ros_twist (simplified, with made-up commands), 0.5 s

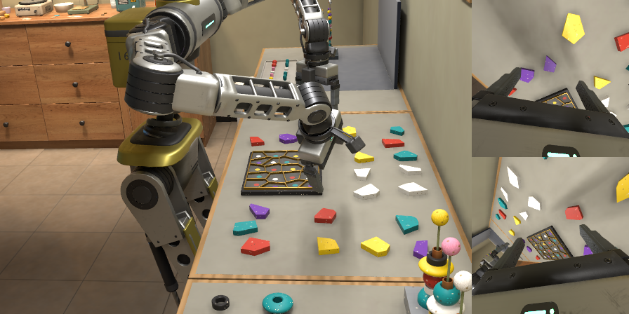R 410 -238 137, 9 57 -82, -29 -77 -57, 110. L 344 210 107, 0 0 -100, 81 -59 0, 110. Base. Camera 504 -1385 661, -22 89 -40, 97 22 -7

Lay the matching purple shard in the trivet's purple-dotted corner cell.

right_twist: {linear: {x: -0.006, y: -0.150, z: -0.055}, angular: {x: -0.83, y: 0.05, z: 0.27}}
right_gripper: {position: 0.110}
left_twist: {linear: {x: 0.000, y: 0.000, z: 0.000}, angular: {x: 0.00, y: 0.00, z: 0.00}}
left_gripper: {position: 0.110}
cmd_vel: {linear: {x: 0.000, y: 0.000}, angular: {z: 0.000}}
